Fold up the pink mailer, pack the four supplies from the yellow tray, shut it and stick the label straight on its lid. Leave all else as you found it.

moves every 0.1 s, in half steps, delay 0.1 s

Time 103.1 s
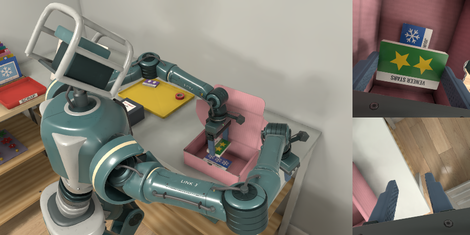C537 R585689424528594520556500417040e535631347 L540704471508599493440500420089e473636516

L500558500
L500544500
L500532500
L499524499
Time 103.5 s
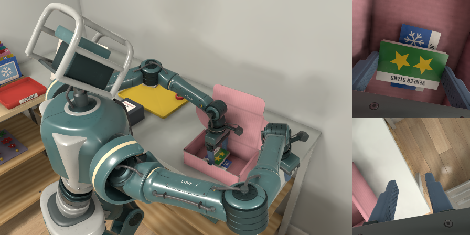C537 R585689424528594520556500417040e535631347 L539716471508599494440500420089e474644515

L500512500
L500504500
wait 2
L500502500500500500514
hold
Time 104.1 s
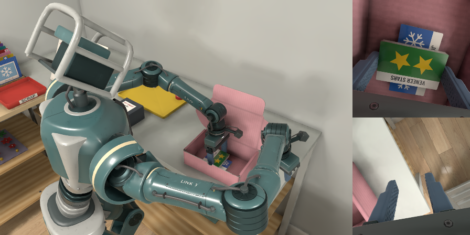C537 R585689424529594520556500417040e535631347 L539718471509599494440500420089e474645515

hold
L500500500
L500478500
L501438501
